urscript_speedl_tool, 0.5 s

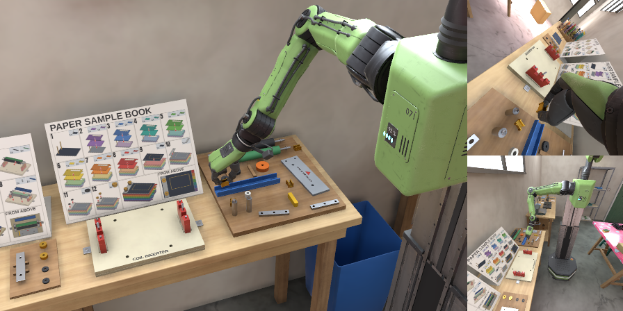R -38 927 1170, 0 96 27, -95 8 -29, 4, tips 15 34 124, 16 61 125, 6 45 63, -10 42 56. Base. Camera 1052, -1 58 81, 100 1 0

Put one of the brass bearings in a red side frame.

speedl(in_tool([0.000, 0.000, 0.000, 0.00, 0.00, 0.00]), a=5)
rq_move(255)
set_thumb([0.000, 0.000, 0.000])
set_index([0.000, 0.000, 0.000])
set_middle([0.000, 0.000, 0.000])
set_ring([0.000, 0.000, 0.000])
set_base([0.263, 0.000, 0.005])
